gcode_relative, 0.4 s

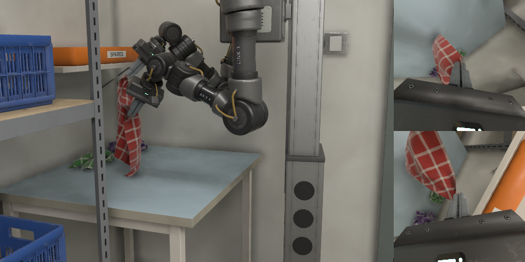R 496 -63 1143, 66 26 -70, 49 55 67, 2. L 437 89 1026, 59 -29 -75, 79 40 47, 2. Base. Camera -78 1489 1236, 21 -96 -18, -98 -21 -1

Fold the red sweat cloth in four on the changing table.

T1 G91 G1 X6.7 Y4.4 Z-9.5 A9.3 B6.3 C-11.2 S3.0
T2 G91 G1 X5.4 Y23.2 Z15.8 A3.2 B3.8 C-0.4 S2.9
